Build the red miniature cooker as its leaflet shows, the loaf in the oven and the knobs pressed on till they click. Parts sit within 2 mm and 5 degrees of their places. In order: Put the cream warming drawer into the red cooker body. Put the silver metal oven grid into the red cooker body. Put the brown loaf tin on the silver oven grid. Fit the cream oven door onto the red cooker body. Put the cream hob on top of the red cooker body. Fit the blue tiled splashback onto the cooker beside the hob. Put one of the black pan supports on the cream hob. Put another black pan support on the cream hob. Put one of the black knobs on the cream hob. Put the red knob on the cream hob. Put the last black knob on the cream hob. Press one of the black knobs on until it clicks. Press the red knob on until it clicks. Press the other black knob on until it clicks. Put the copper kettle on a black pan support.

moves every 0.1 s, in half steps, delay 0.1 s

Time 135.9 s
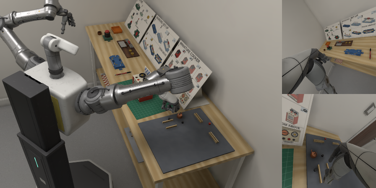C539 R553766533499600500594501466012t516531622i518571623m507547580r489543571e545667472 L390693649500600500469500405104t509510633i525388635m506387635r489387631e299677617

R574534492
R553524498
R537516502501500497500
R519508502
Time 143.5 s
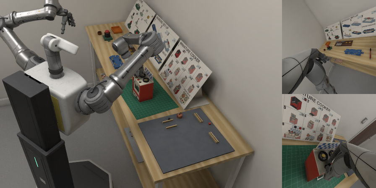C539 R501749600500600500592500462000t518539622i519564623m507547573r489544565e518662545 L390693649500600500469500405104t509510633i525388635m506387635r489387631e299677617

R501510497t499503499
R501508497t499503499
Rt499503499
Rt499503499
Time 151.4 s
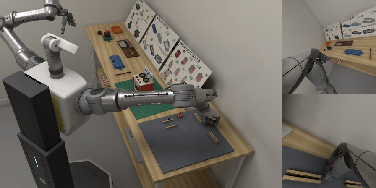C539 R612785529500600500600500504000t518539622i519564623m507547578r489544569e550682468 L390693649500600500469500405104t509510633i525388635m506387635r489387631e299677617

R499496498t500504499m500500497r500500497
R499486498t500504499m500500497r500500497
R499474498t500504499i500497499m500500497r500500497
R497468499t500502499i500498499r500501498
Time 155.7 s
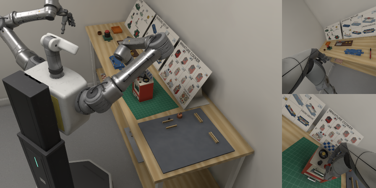C539 R503748593500600499594500533000t518539623i519563623m507548570r489546562e528655527 L390693650500600500469500405104t509510633i525388635m506387635r489387631e299677617

Rt500503499i500498500m500500501r500499501
Ri500498499m500500502r500499502
Rm500500503
Rr500500502
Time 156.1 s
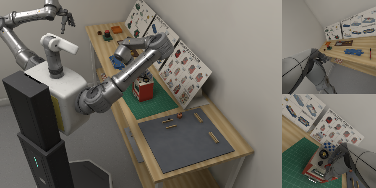C539 R503748593500600500594500534000t518539623i519564624m507548571r489545563e528655527 L390693649500600500469500405104t509510633i525388635m506387635r489387631e299677617

R503500496
hold
R503498496
hold
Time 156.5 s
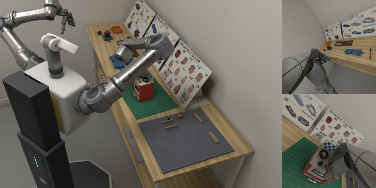C539 R504748593500600500594500534000t518539623i519564623m507548573r489545565e528655527 L390693649500600500469500405104t509510633i525388635m506387635r489387631e299677617

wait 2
R499500498
R499502498
R499506498
R500510496
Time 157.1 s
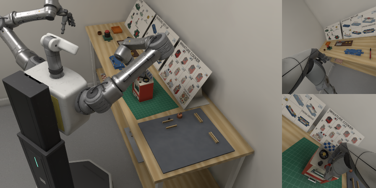C539 R504748593500600500594500534000t518539623i519564623m507548573r489545565e528656527 L390693649500600500469500405104t509510633i525388635m506387635r489387631e299677617

R500512496
R501510497
hold
hold
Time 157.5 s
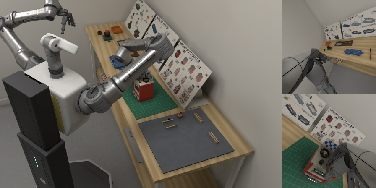C539 R504751593500600500594500534000t518539623i519564623m507548573r489545565e529657528 L390693649500600500469500405104t509510633i525388635m506387635r489387631e299677617

hold
R501500497t500501500i500498500
Rt500499500i500499500
Ri500501500
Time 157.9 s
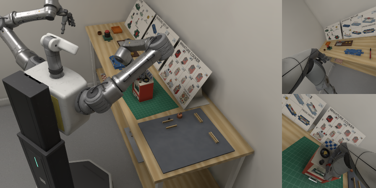C539 R504751593500600500594500534000t518539623i519564623m507548573r489545565e529657528 L390693649500600500469500405104t509510633i525388635m506387635r489387631e299677617

Rt500499500
Rt500499500i500502500
Rt500499500i500502500
Rt499495500i499504500
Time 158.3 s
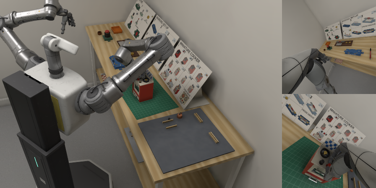C539 R504751593500600500594500534003t517537623i519566624m507548573r489545565e529657528 L390693649500600500469500405104t509510633i525388635m506387635r489387631e299677617

Rt500496500i500503500
Rt500496500i500501500m500500502r500499502
Rm500499505r500499504
R498492496m500499505r500499505
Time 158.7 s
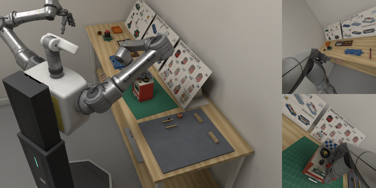C539 R504751593500600500594500534008t517534623i519569624m507548574r489545565e529657528 L390693649500600500469500405104t509510633i525388635m506387635r489387631e299677617

R498482496i499500500m499500504
R502472495t500498500i499502500m499500502r500499502
R505464488m500500502
R513464467i500502500m500500501r500500501
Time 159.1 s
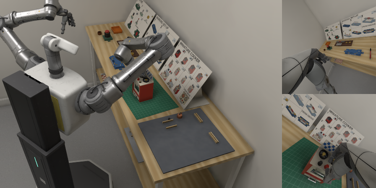C539 R504747593500600500594500534010t517532623i518569624m507547579r489543570e529655527 L390693650500600500469500405104t509510633i525388635m506387635r489387631e299677617

R524474437e521480434
R537490412500498500500e531488413
R544504400e538502401
R549518397498496501500e538514396
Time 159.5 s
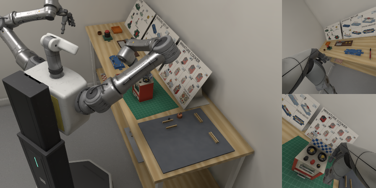C539 R510743578500600501594499535011t516531623i518571624m507547580r489544571e533652512 L390693649500600500469500405104t509510633i525388635m506387635r489387631e299677617

R554530402e536524393
R557536407498496501500e531532391
R558542411e524538392
R564548417500498500500e517542395
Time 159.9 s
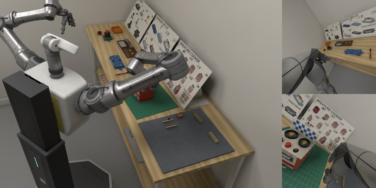C539 R522750558499600500592500538011t516531623i518571624m507547580r489544571e541656488 L390693649500600500469500405104t509510633i525388635m506387635r489387631e299677617

R568554426500496500500e511544401
R571560436499496498500
R573564446499498498500
R571560458500498500500
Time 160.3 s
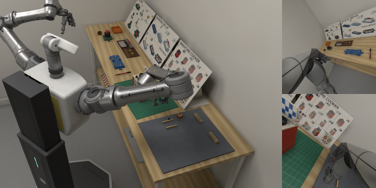C539 R538763543499600500591501540011t516531623i518571624m507547580r489544571e544666466 L390693649500600500469500405104t509510633i525388635m506387635r489387631e299676617

R562554472
R547542483
R530528494
R516514496
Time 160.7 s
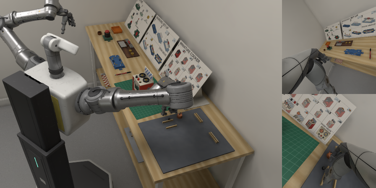C539 R550774537499600500591501541011t516531623i518571624m507547580r489544571e545672457 L390693649500600500469500405104t509510633i525388635m506387635r489387631e299677617

R506504499
hold
hold
hold
R499498498
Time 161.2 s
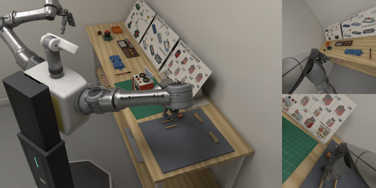C539 R552775537499600500591501541011t516531623i518571624m507547580r489544571e545673458 L390693649500600500469500405104t509510633i525388635m506387635r489387631e299676617

R499500498
R499510498500498500500
R498522501
R498528501e508504530
R498526501
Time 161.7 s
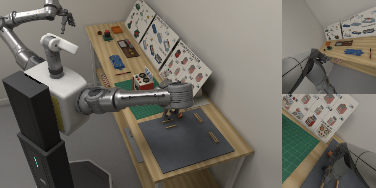C539 R552779538499600500591501542011t516531623i518571624m507547580r489544571e546674459 L390693649500600500469500405104t509510633i525388635m506387635r489387631e299677617

R500522500
R499518498
R498516496
R499512498
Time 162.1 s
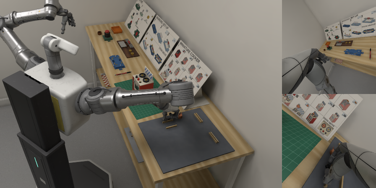C539 R552784538499600500591501542011t516531623i518571624m507547580r489544571e547675464 L390693649500600500469500405104t509510633i525388635m506387635r489387631e299677617

hold
R499504498
Rt501502499i500499500
Rt501506500i500496501
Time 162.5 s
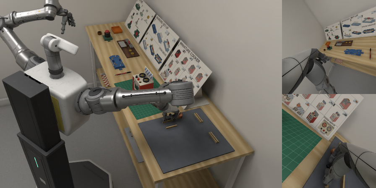C539 R552785538499600500591501542011t516531622i518570623m507547580r489544571e547676465 L390693649500600500469500405104t509510633i525388635m506387635r489387631e299677617

Rt501505500
Rt501505500i500496501
Rt501505500i501495500
Rt501505500
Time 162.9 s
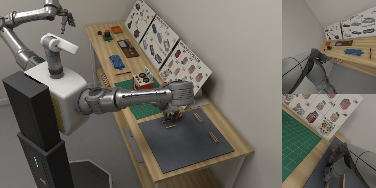C539 R552785538500600500591500542004t517536622i518567624m507547580r489544571e547676465 L390693649500600500469500405104t509510633i525388635m506387635r489387631e299677617

Rt501505500i501495500
R498502496t500501499i500499500
Rt500504498i500497498m500500498r500500498
Rt500504498i500496498m500500496r500500497
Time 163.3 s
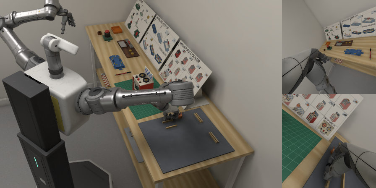C539 R552785538500600500591500542001t518539622i519565623m507547580r489544571e547676465 L390693649500600500469500405104t509510633i525388635m506387635r489387631e299677617

Rt500505499r500500497
Rt500504499m500500497r500500497
R498498496t500504499m500500497r500500497
R499488498m500500497r500500497
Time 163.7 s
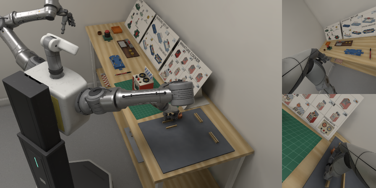C539 R552785538499600500591501542000t518540622i519565623m507547575r489544567e547676465 L390693649500600500469500405104t509510633i525388635m506387635r489387631e299677617

R499476498
R499468498t500504499m500500497r500501497
R499470498
R499482498
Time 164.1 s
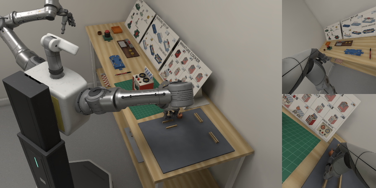C539 R552780538499600500591501542000t518540622i519565623m507547572r489544564e546675462 L390693649500600500469500405104t509510633i525388635m506387635r489387631e299677617

Rt500504499i501496499m500501498r500501498
hold
hold
hold
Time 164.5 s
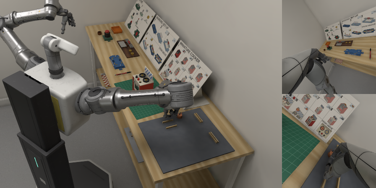C539 R552779538499600500591501542000t518540622i519565623m507548569r489546562e546674460 L390693649500600500469500405104t509510633i525388635m506387635r489387631e299677617

hold
R497498499
hold
R497498499
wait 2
R492480506499504498500
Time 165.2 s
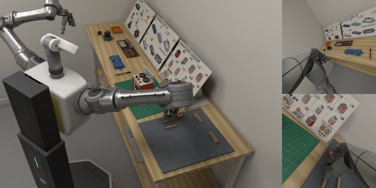C539 R551779538499600500591501542000t518540622i519565623m507548569r489546561e546674460 L390693649500600500469500405104t509510633i525388635m506387635r489387631e299677617

R483460515499508498500
R468444534502516499500e500472540
R452436551500524500500
R441434565500530500500
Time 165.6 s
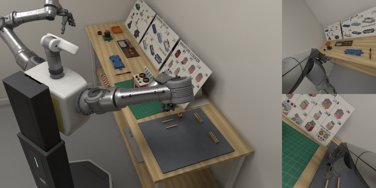C539 R546769543500600501594500533000t518540622i519565623m507548569r489546561e546671464 L390693649500600500469500405104t509510633i525388635m506387635r489387631e299677617

R435438572500536500500
R431442572498540501500e486462639
R429448573498542501500e475464642
R428452576500542500500
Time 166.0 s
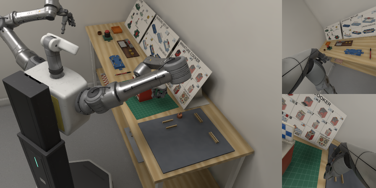C539 R532756559500600500600500506000t518540622i519565623m507548569r489546561e544663489 L390693649500600500469500405104t509510633i525388635m506387635r489387631e299677617

R429456578500542500500
R427460579500540500500
R428466576500534500500
R435480568500526500500e448498597
